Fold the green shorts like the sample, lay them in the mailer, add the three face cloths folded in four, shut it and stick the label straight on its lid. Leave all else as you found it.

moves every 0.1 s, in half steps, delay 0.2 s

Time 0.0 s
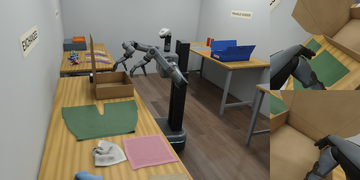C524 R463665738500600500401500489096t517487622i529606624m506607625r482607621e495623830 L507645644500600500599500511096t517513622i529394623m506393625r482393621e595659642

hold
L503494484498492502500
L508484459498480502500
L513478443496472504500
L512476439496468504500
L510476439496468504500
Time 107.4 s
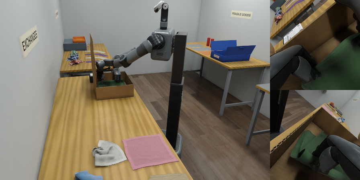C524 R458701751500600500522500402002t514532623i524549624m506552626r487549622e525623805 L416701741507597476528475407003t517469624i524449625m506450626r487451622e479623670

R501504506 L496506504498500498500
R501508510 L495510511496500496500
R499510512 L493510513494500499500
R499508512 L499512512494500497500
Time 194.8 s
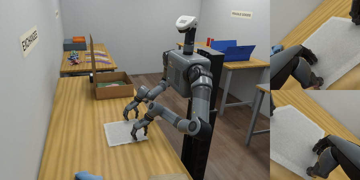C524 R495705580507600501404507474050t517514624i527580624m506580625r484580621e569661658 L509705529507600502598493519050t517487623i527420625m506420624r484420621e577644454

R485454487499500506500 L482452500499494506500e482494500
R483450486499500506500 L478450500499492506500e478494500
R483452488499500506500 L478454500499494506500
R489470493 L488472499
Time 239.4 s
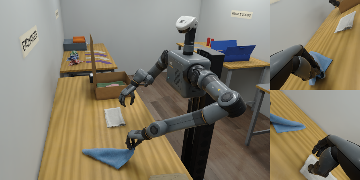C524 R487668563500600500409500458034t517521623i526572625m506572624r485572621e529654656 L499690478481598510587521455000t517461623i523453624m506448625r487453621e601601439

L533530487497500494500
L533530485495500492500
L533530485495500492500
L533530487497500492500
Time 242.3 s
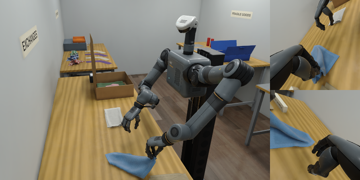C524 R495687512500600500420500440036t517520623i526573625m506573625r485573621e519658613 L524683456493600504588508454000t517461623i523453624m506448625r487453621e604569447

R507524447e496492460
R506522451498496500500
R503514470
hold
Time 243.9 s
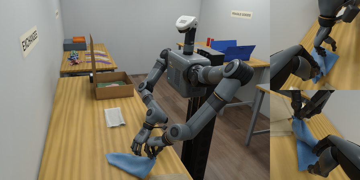C524 R510702481499600500429500429036t517520623i526573625m506573625r485573621e518651589 L524683456493600504588508454000t517461623i523453624m506448625r487453621e604569447

hold
hold
R504514496e495494494
R507528491e491486489
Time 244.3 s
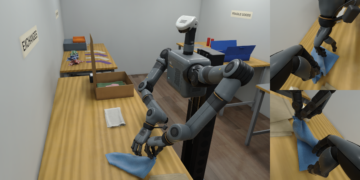C524 R510702482500600500429500429036t517520623i526573625m506573625r485573621e518651589 L524683456493600504588508454000t517461623i523453624m506448625r487453621e604569447

R507532491e489482485
R505530491e491482485
R504524496e493486489
R502516500e493488495
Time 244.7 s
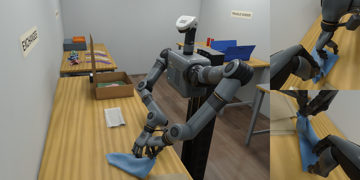C524 R511708480499600500429500429036t517520623i526573625m506573625r485573621e517647586 L524683456493600504588508454000t517461623i523453624m506448625r487453621e604569447

R500514500e494490497
R500512500e494492497
R500508500e496496498
hold
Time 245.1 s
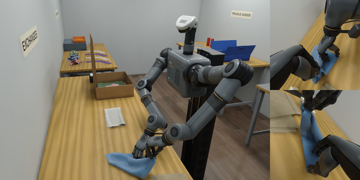C524 R511711479499600500429499429036t517520623i526573624m506573624r485573621e515645585 L524683456493600504588508454000t517461623i523453624m506448625r487453621e604569447

hold
Rt500505500i500496500m500496500r501494500
hold
Ri500496500m500496500r501494499
Rt500504500i500496500m500496500r501494499
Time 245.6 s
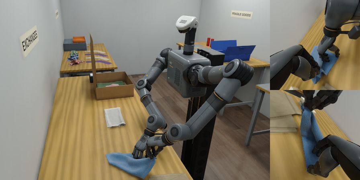C524 R511711479499600500429499429033t517521623i526571625m506571624r485570622e515645584 L524683456493600504588508454000t517461623i523453624m506448625r487453621e604569447

Rt500504500i500496500m500496500r501494500
Rt500504500i500495500m500496500
Rt501505500i500495500m500496500r500495500
Rt501505500i500495500m500496500r500494500
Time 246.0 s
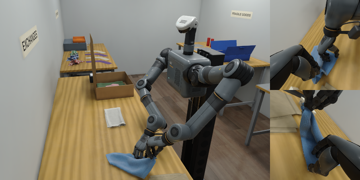C524 R512711479499600500429499429025t516525624i525567625m506566624r486562621e515645584 L524683456493600504588508454000t517461623i523453624m506448625r487453621e604569447

Rt501505500i500495500m500496500
Rt500505500i500495500m500496500r500495500
Rt500505500i499495500m500496501r500494500
Rt500506500i499494500m500496501r501494500
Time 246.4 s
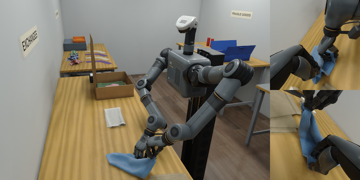C524 R512711479499600500429499429016t517529624i525561625m506561624r487556621e515645584 L524683456493600504588508454000t517461623i523453624m506448625r487453621e604569447

Rt500506500i499494500m500495500r501494500
Rt500506500i499494500m500494500
Rt500507499i499493499m500494499
Rt501503499i499492498m500494499
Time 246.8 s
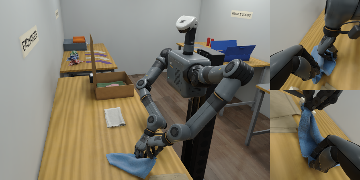C524 R512711479499600499429499429006t516533624i524556625m506556625r487549622e515645584 L524683456493600504588508454000t517461623i523453624m506448625r487453621e604569447

Ri500496499m500494499
Rt501511497i499494498m500498499
R500508504t503525492i499487495m500495497 L500500500
Rt505536485i498480491m500492495
Rt506539481i498478489m500490494
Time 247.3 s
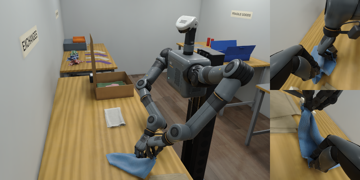C524 R511711479499600499429499429003t516533624i524552625m506553625r487548621e515645584 L524683456493600504588508454000t517461623i523453624m506448625r487453621e604569447

Rm500489494
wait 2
R495492509i498477489e484486505 L496492498
R489476513t506537482e469472511 L494484499
R487466515e467474513 L492482499
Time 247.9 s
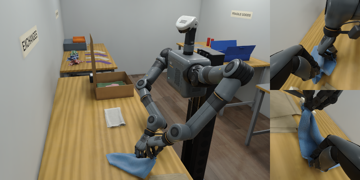C524 R512711479500600500429499429002t516535624i524553625m506554625r487549622e513643585 L524683456493600504588509454000t517461623i523453624m506448625r487453621e604568447

R491462515 L492480501
R491460513 L494480499
R487460513 L492480499
R478456522 L482478504
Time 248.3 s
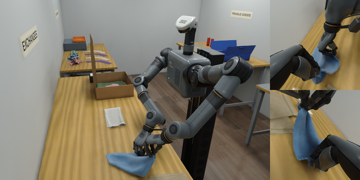C524 R509703482499600500429499429002t516535624i524553626m506554625r487549622e508639588 L522679456493600504588508454000t517461623i523453624m506448625r487453621e603565449

R469450529498498500500 L471474509500498502500
R465450533498498502500 L465470511
R465450533498498502500e469474539 L463470513
R465448533498498502500e476482540 L465472511
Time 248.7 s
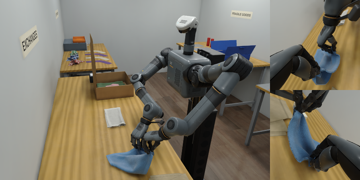C524 R504693487499600499430498429002t516535624i524553626m506554625r487549622e502636595 L517673457492600504589509455000t517461623i523453624m506448625r487453621e602563450

R465448531498500502500e482490542 L467472511
R465452531498500502500 L467472511502498502500
R465450531498498502500 L465470513
R465448533498498502500 L465470513
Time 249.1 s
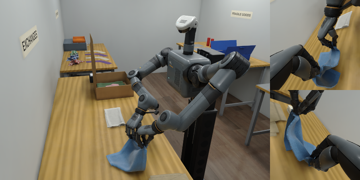C524 R496682495497600497430496428002t516535624i524553626m506554625r487549622e497632604 L510667459492600504589509455000t517461623i523453624m506448625r487453621e599562450

R465448533 L465472511
R465450533498500502500r500498499 L465472511500498502500
R465450531498498502500 L465470511
R465448531498498502500e485470538 L465470511
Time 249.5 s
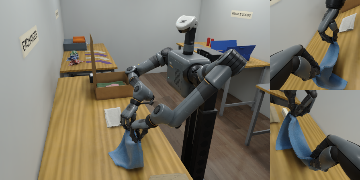C524 R488670502496600495431494428002t516535624i524553626m506554625r487549622e493628613 L502661462491600505589510456000t517461623i523453624m506448625r487453621e595559451

R463450532498500502500m500488494e487470537 L463472513
R455460532496498502500e492476539 L455476518500498502500
R447468531496498502500 L446478523502498504500
R442472529496498502500 L442480523
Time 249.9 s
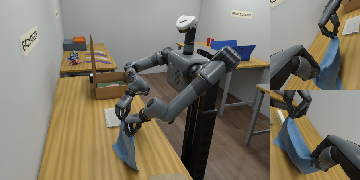C524 R480659509494600493432491427002t516536624i524553626m506555625r487549622e491622622 L494654464490599505590511457000t517461623i523453624m506448625r487453621e589556454

R442474527498498502500 L442480523502498504500
R442474527498498504500 L442480523503498506500
R442472527496498504500 L442478523
R442472529496500502500 L442478523500500504500
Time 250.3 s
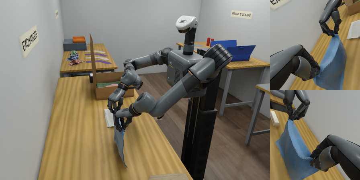C524 R467653515492599491433488426002t516536624i524553626m506555625r487549622e490618629 L481650469488599506590513459000t516461623i523453624m506448625r487453621e580556455

R441472532496500502500 L442478523501498506500
R442472529496498504500 L442480523503498506500
R442472527496498504500e500476524 L442480523m500513493
R442472527496498502500 L442480521500498504500e461510510
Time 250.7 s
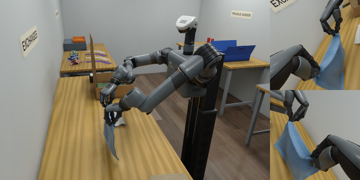C524 R455647522490599488435484426002t516536624i524553626m506555625r487549622e491614635 L468645475485599507590517459000t516461623i523453624m506448626r487453621e570556459

R442472529496498502500 L442478523501498506500e469526495
R444474529496498504500 L442478523503500506500e473540486
R446476527 L448480521502500504500e474548484
R467482515498500502500 L469488509e487534487
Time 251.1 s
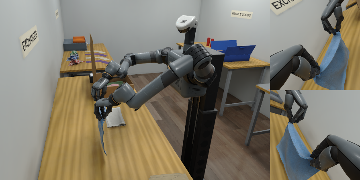C524 R442641528488598485436481425002t516536624i524553626m506555626r487549622e491609640 L455640480482598508590519460000t516461623i523453624m506448626r487453621e562560460

R490494505 L490496501500498502500
hold
hold
hold
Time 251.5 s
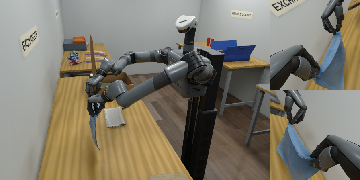C524 R436638531487598484437479425002t516536624i524553626m506555626r487549622e491608640 L448638482481598508590521461000t516461623i523453624m506448626r487453621e560565459

hold
L500502498
R500502500
hold
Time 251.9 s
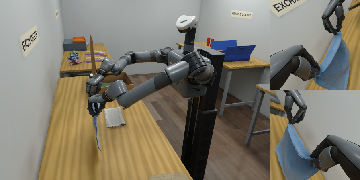C524 R436638531486598484437479425002t516536624i524553626m506555626r487549622e491608640 L449638482481598508590521461000t516461623i523453624m506448626r487453621e560565458

hold
hold
L500500500
hold
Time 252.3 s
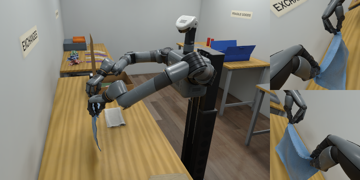C524 R436639531486598484437479425002t516536624i524553626m506555626r487549622e491608640 L449638482481598508590521461000t516461623i523453624m506448626r487453621e560565458

hold
hold
hold
hold
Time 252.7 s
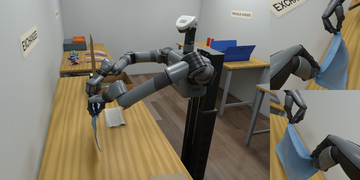C524 R436639531486598484437479425002t516536624i524553626m506555626r487549622e491608640 L449638482481598508590521461000t516461623i523453624m506448626r487453621e560565458

hold
hold
hold
hold
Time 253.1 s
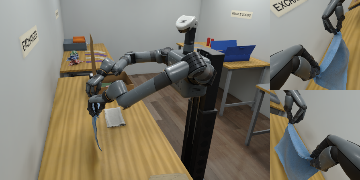C524 R436639531486598484437479425002t516536624i524553626m506555626r487549622e491608640 L449638482481598508590521461000t516461623i523453624m506448626r487453621e560565458

hold
hold
hold
hold
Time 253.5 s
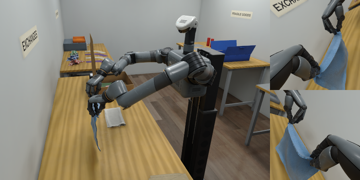C524 R436639531486598484437479425002t516536624i524553626m506555626r487549622e491608640 L449638482481598508590521461000t516461623i523453624m506448626r487453621e560565458

hold
hold
hold
hold
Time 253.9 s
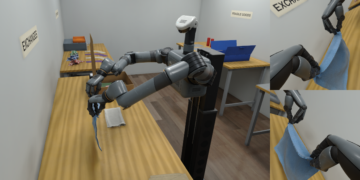C524 R436639531486598484437479425002t516536624i524553626m506555626r487549622e491608640 L449638482481598508590521461000t516461623i523453624m506448626r487453621e560565458

hold
hold
hold
hold
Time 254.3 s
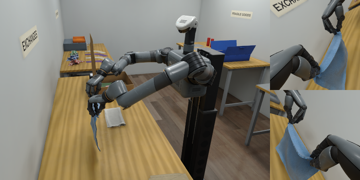C524 R436639531486598484437479425002t516536624i524553626m506555626r487549622e491608640 L449638482481598508590521461000t516461623i523453624m506448626r487453621e560565458

hold
hold
hold
hold
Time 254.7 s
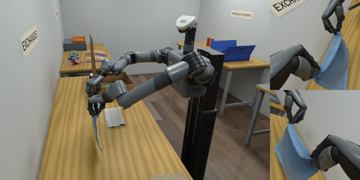C524 R436639531486598484437479425002t516536624i524553626m506555626r487549622e491608640 L449638482481598508590521461000t516461623i523453624m506448626r487453621e560565458

hold
hold
hold
hold
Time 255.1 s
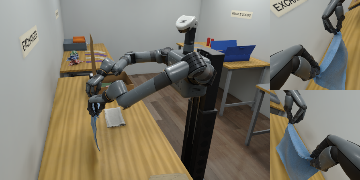C524 R436639531486598484437479425002t516536624i524553626m506555626r487549622e491608640 L449638482481598508590521461000t516461623i523453624m506448626r487453621e560565458

hold
hold
hold
hold
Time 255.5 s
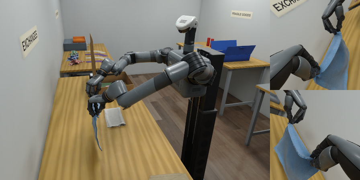C524 R436639531486598484437479425002t516536624i524553626m506555626r487549622e491608640 L449638482481598508590521461000t516461623i523453624m506448626r487453621e560565458

hold
hold
hold
hold
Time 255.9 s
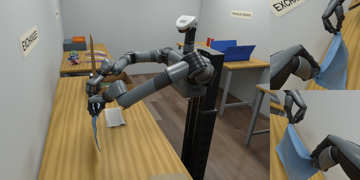C524 R436639531486598484437479425002t516536624i524553626m506555626r487549622e491608640 L449638482481598508590521461000t516461623i523453624m506448626r487453621e560565458

R500498500
hold
Re498506500 L500498500e502504504
Re498510500 Le505510506
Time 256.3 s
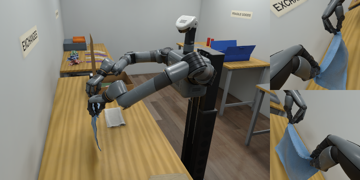C524 R436639531486598484437479425002t516536624i524553626m506555626r487549622e491608640 L449638482481598508590521461000t516461623i523453624m506448626r487453621e560565458

Re498512500 Le505512506
Re498514498 Le505514506
R500496500e498516498 Le507518505
Re498518498 Le507520505
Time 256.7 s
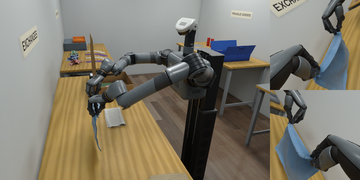C524 R436639531486598484437479425002t516536624i524553626m506555626r487549622e490611640 L449638482481598508590521461000t516461623i523453624m506448626r487453621e561567459

Re498518498 L500496500e507522507
Re498520496 Le507526507
Re498522496 Le507528507
R500498502e498522496 Le507528507
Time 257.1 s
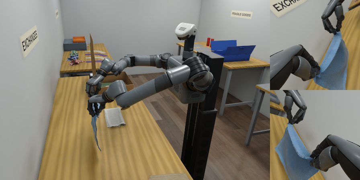C524 R436639531487598484437479425002t516536624i524553626m506555626r487549622e490615639 L449638482481598508590521461000t516461623i523453624m506448626r487453621e563573461

Re498522496 Le507528505
Re497520494 Le504526504
R500500500e497516494 L500500498e504524504
Re498514496 Le502522504
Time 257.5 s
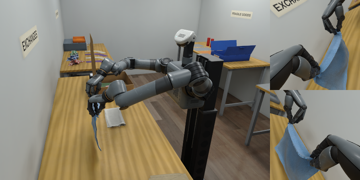C524 R436638531486598484437479425002t516536624i524553626m506555626r487549622e489620638 L449638482481598508590521461000t516461623i523453624m506448626r487453621e565579462

Re500514496 Le502520504
hold
Re500506498 Le500508502
hold
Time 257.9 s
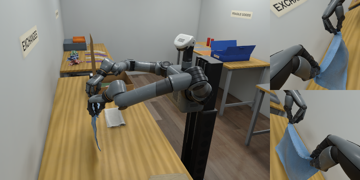C524 R436639531487598484437479425002t516536624i524553626m506555626r487549622e489623638 L449638482481598508590521461000t516461623i523453624m506448626r487453621e565583463

L502502500
hold
hold
hold
